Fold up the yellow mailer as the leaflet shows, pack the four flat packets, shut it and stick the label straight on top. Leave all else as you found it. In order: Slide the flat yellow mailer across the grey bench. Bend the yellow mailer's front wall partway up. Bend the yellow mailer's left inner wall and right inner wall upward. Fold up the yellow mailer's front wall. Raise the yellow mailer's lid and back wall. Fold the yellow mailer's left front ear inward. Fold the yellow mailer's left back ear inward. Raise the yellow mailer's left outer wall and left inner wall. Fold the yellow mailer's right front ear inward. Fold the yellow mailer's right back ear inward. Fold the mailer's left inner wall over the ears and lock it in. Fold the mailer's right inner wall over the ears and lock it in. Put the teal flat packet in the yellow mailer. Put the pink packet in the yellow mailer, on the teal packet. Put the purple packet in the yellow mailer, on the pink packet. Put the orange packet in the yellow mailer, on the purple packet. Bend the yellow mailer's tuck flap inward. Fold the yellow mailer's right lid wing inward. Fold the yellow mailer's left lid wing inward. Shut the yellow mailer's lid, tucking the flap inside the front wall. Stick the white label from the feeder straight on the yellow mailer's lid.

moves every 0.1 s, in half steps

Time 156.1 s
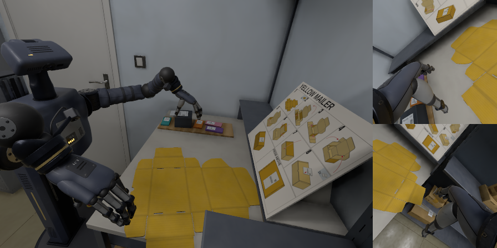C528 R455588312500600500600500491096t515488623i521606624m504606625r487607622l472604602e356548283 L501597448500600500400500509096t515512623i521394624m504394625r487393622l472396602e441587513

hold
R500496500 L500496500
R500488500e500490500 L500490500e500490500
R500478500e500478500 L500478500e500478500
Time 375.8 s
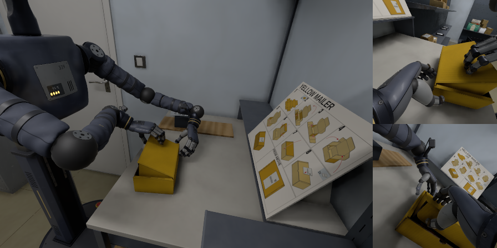C528 R464616417537593502593463505053t515513625i521581625m504581625r487581622l472582610e432569335 L491629423436571470458500591060t515491625i521415625m504416626r488415621l472413610e443587492

R500508500499500513500
R502508499498500511500
hold
R503502500500500503500m501499501
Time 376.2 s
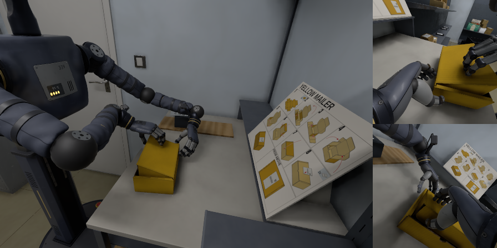C528 R464617417532595502595468505054t515512625i521580625m504581625r487581622l472582610e432569334 L491629423436571470458500591060t515491625i521415625m504416626r488415621l472413610e443587492

Rt499505500
Rt499505499i499500501
Rt499506499
Li500504500
R502504499501500504500i500499500
R502504499500500510500t499507499m500498500
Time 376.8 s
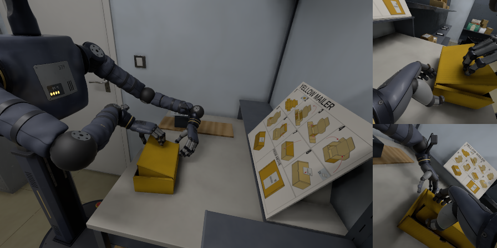C528 R464617417531595502595469505055t515512624i520581626m504581626r487581622l472582610e432569334 L491629423436571470458500591060t515491625i521416625m504416626r488415621l472413610e443587492

R500506500498500514500
R500506500499500516500
R496506501499500516500
R490506500501500514500t500507500i500499499m500497500
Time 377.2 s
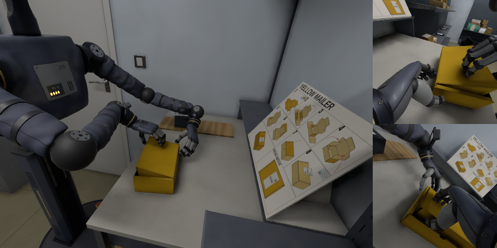C528 R463617417521598501598479505055t515512624i521581626m504583626r487581622l472582610e432568334 L491629423436571470458500591060t515491625i521417625m504416626r488415621l472413610e443587492

R484508502499500516500
R481508501499500518500m500494499e501498502
R480506503498500521500e502496503
R481506501499500523500m500494499e501498502 Li500501500
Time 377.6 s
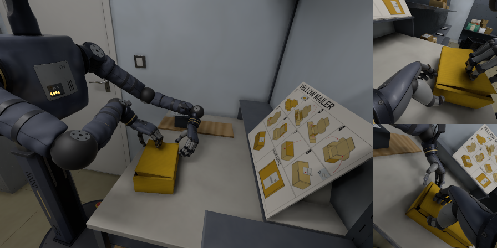C528 R459619417508600500600492505046t515519624i521580625m504579625r487581622l472582610e432568334 L491629423436571471459500591059t515491625i521419625m504416626r488415621l472413610e443587492

R484506502499500526500t500498500 Li500499500
R488508501499500526500t500495500 Li500498500
R491510502499500523500 Li500497500
R494510499499500518500i500500501m500502501
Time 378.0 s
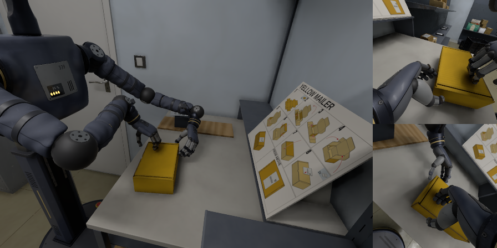C528 R456621417491600500599509505049t515515624i521581625m504577625r487581622l472582610e432569335 L491629423436571471459500591060t515491625i521416625m504416626r488415621l472413610e443587492

R497506500499500513500m500503501
Rm500503500
Ri501499500m500502500
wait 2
Ri501498500
